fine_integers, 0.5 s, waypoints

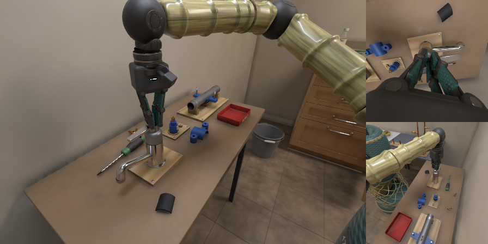R 655 4 960, 1 0 -100, 44 90 1, 10. Camera 351 297 1199, 49 -70 -52, -82 -58 0
65499,425,95987,7154,30502,56,954

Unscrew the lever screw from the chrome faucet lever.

65496,-479,95972,-4522,31009,-62,16
